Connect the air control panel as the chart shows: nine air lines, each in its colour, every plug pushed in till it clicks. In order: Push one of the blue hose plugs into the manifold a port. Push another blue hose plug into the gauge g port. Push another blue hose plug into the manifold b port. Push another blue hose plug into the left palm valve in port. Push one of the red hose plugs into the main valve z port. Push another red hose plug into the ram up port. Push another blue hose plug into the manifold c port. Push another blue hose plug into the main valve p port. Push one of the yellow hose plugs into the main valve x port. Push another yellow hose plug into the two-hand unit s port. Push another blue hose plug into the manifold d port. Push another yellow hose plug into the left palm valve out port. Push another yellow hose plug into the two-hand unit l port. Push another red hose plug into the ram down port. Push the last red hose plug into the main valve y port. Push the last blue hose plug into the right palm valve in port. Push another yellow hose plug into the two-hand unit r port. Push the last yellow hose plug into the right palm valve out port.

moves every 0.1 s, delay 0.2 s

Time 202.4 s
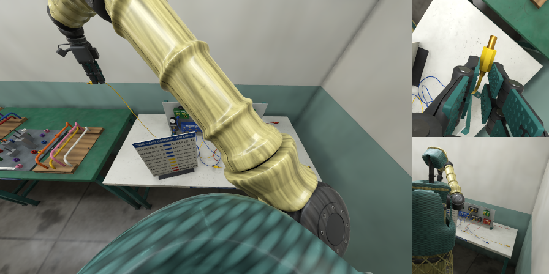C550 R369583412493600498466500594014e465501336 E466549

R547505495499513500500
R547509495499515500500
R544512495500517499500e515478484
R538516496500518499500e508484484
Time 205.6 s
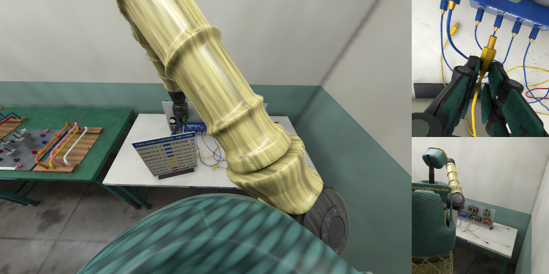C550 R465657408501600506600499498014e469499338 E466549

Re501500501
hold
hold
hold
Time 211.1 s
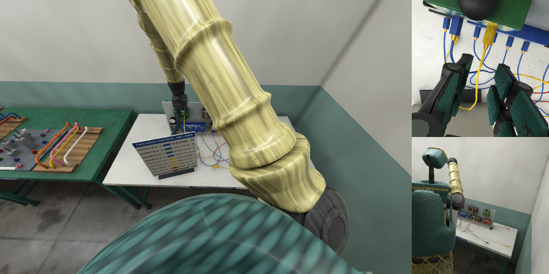C550 R463646416500600507600500495030e479493341 E466549

R500500500500501500500
R500500500
hold
hold
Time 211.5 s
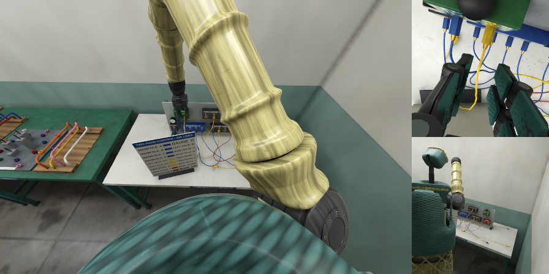C550 R463647416500600507600500495030e484492344 E466549

hold
R494500492500499500500
R487501484499499500500
R479503474499499500500
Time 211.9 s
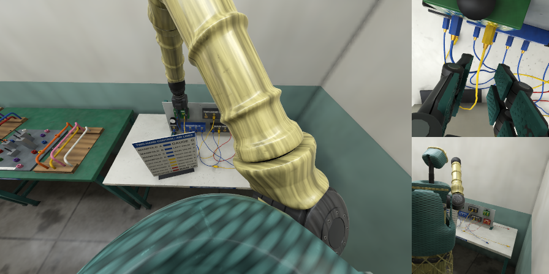C550 R463647416500600507600500495030e483492343 E466549

R473505467499499500500
R470509464499499500500
R471515465499498500500
R473523467498498500500
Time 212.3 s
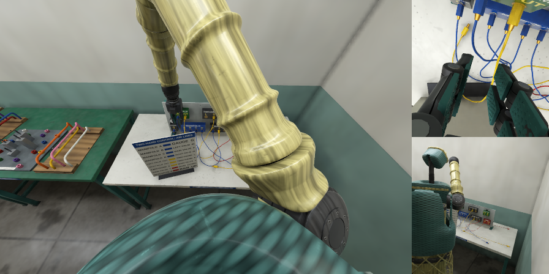C550 R453649404500600506600500496030e476492337 E466549

R475530470498499500500
R479536476498498501500
R484539480
R489539486499499501500
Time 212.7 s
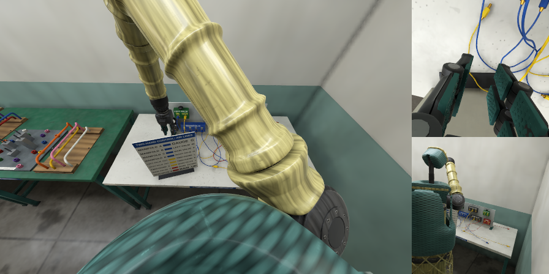C550 R442660390501600503600499499030e466499335 E466549

R492539490499499500500
R495538493499498500500
R496537495
R498536498499499501500
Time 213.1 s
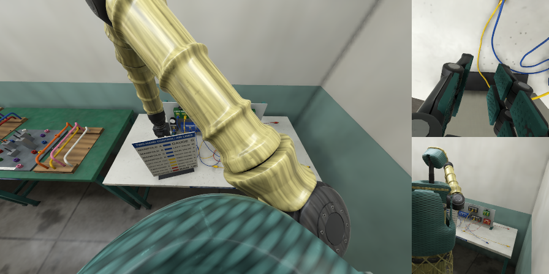C550 R437678384500600501600500501030e460512341 E466549

R500535499
R501532499
R500527500500499500500
R500519500
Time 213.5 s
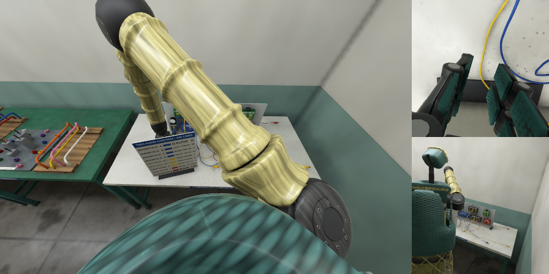C550 R436694383500600500600500503030e457525348 E466549

R500512500
R500506499
hold
hold
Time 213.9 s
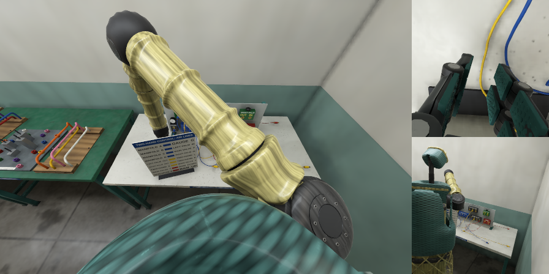C550 R436702383500600500600500504030e456530350 E466549

hold
R501507500500499500492
R502516500500498500500
R502522500500497500500
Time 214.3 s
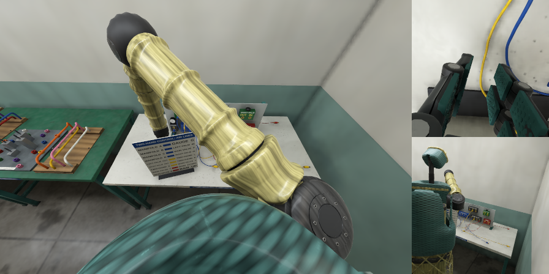C550 R436702383500600500600500504030e456531351 E466549

R502523500500496500500
R502520500500496500500
R501515500501497500500
R501511500501498500500
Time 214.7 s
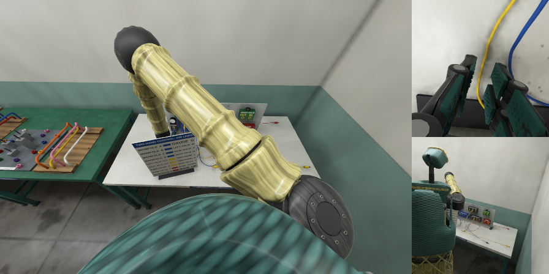C550 R437712383500600499600500509022e456539354 E466549

R500508500
R500504500500499500500
hold
hold
